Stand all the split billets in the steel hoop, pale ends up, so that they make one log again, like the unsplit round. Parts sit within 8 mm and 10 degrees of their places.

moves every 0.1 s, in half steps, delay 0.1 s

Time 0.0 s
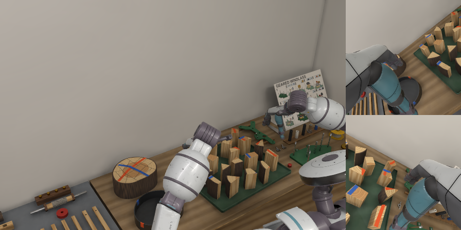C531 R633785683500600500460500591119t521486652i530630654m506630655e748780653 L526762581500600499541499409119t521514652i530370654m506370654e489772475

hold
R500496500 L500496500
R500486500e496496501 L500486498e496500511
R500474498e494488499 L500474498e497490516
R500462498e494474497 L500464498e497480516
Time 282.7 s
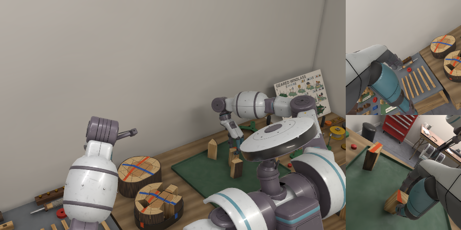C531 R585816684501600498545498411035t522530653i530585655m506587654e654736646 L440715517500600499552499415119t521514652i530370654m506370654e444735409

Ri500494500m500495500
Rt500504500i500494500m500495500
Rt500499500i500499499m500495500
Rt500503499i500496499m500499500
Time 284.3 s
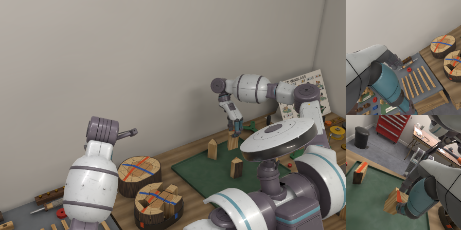C531 R579785679503600498538497407027t521533653i530579655m506581654e654720644 L440715517500600499552499415119t521514652i530370654m506370654e444735409

R403498418499532494500e459488503
R401500417501532496500e463494504
R399500415501532496500 Le497502504
R400500413500532498500
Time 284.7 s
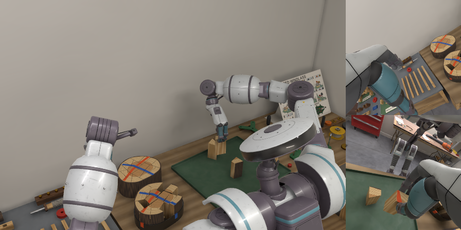C531 R559783662506600499516498401027t521533653i530579655m506581654e646716644 L440715517500600499552499415119t521514652i530370654m506370654e444735408

R400504413500534498500
R399500415500534498500e457496501
R401502415501532496500e452488497
R399500415502532498500e446484496
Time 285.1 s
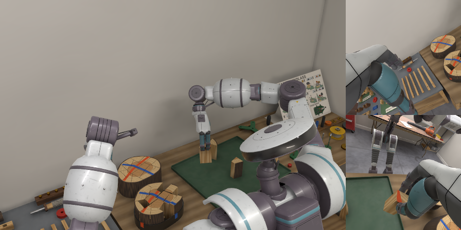C531 R539783645510600498492499400027t521533653i530579655m506581654e637716645 L440715517500600499552499415119t521514652i530370654m506370654e444735409

R400502413502532498500e446484494
R400502413502534498500e443482492 Le500500500
R401504415503534496500e437486491
R399504415502532498500e437494491
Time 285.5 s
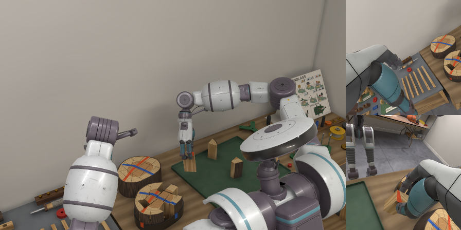C531 R518783627513599498469502405027t521533653i530579655m506581654e625711643 L440716517500600499552499415119t521514652i530370654m506370654e444735408

R397498417504532499500e435488486
R399502415504532499500e428482481
R400502413504532499500e427484479
R400506413504532499500e425496478
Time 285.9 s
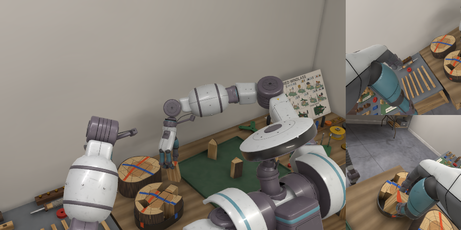C531 R498783610516599498449507414027t521533653i530579655m506581654e610708640 L440715517500600499552499415119t521514652i530370654m506370654e444735409

R400510413507534497500
R401514417507532497500e420494470
R408512423506530499500e424500470
R417516430504526499500e429498467
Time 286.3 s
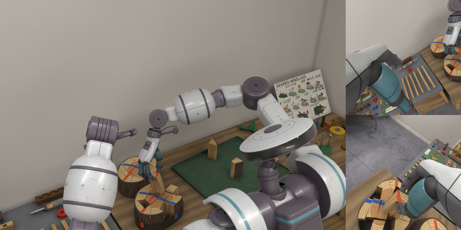C531 R478785592519598498431512429027t521533653i530579655m506581654e592706634 L440715517500600499552499415119t521514652i530370654m506370654e443735409

R435516444504522501500e437486464
R449512458504516501500
R472508477502510502500
R489504492
